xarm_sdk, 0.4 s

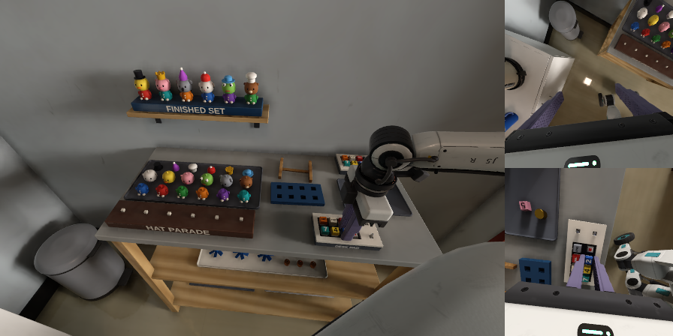R 288 -386 39, 0 0 -100, -83 56 0, 20. L 508 302 312, 0 0 -100, 0 -100 0, 128. Base. Head -29 42. Camera 143 -40 517, 65 -36 -67, -48 -88 0
right.set_servo_cartesian([288.3, -386.5, 39.2, -179.8, -0.1, -123.8])
right.set_gripper_position(135)
left.set_servo_cartesian([508.2, 302.1, 311.7, 180.0, 0.0, 0.1])
left.set_gripper_position(850)
base.move(0.0, 0.0, 0.0)
head.move(-28.7, 42.1)

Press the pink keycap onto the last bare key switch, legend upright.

right.set_servo_cartesian([292.0, -394.1, 59.7, -180.0, -0.1, -119.4])
right.set_gripper_position(155)
left.set_servo_cartesian([508.2, 302.2, 311.3, 180.0, 0.0, 0.1])
